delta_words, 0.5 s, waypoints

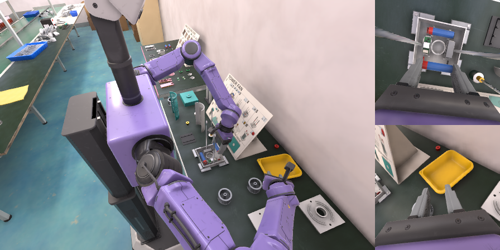R 315 702 396, 29 64 71, 93 0 -38, 34. L 107 742 602, -25 96 -8, -31 0 95, 64. Base. Camera 812, -5 69 72, 100 7 0

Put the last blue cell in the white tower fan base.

R right 0 tipaway 0 L left 2 down 15 near 5 tipaway 0 close 10 B500500500
